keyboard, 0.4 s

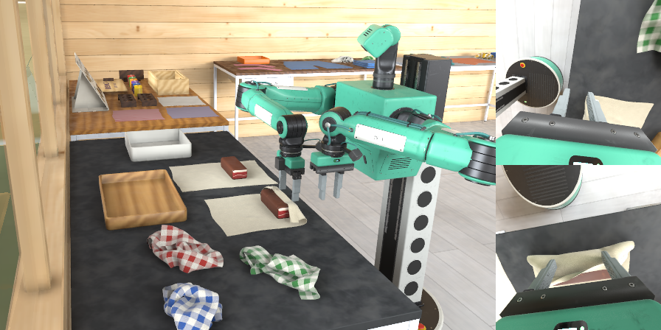R 141 591 1449, 0 100 0, 33 0 -95, 89. L 239 534 1295, 0 100 0, -95 0 -32, 34. Base. Camera 649, 1 33 94, 100 -2 0

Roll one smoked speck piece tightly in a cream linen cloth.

R> a17 r11 s6
